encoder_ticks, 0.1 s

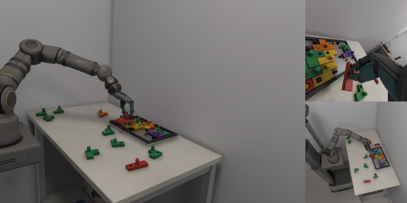R joints -51 51 -73 98 19 40 50, 539 -116 96, 2 -8 -100, 40 -91 8, 6, tips 13 31 105, 20 48 105, 6 50 106. Torso joints 524. Base. Camera -58 -972 435, 64 73 -25, 76 -64 7
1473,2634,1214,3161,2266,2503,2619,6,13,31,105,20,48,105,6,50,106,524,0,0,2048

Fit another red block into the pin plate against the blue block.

1504,2590,1321,3092,2264,2425,2487,0,13,39,103,19,46,105,6,44,104,524,0,0,2048
